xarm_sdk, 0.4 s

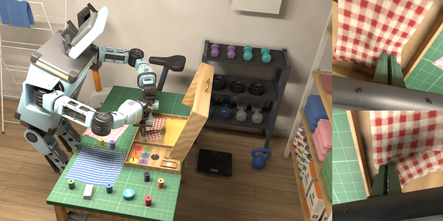R 513 -59 24, 0 2 -100, 99 16 0, 4. L 515 105 24, 0 0 -100, -98 -18 0, 4. Base. Camera 851 -1571 1280, -11 81 -57, 98 17 4
right.set_servo_cartesian([512.7, -59.2, 23.6, 179.8, -1.1, 99.2])
right.set_gripper_position(30)
left.set_servo_cartesian([515.4, 104.8, 23.5, -179.8, 0.1, -79.7])
left.set_gripper_position(31)
base.move(0.0, 0.0, 0.0)

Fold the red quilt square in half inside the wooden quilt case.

right.set_servo_cartesian([511.9, -61.5, 20.5, 180.3, -0.9, 87.2])
right.set_gripper_position(54)
left.set_servo_cartesian([514.6, 106.0, 21.5, -179.5, 0.4, -90.8])
left.set_gripper_position(54)
base.move(-0.1, 0.0, 0.0)
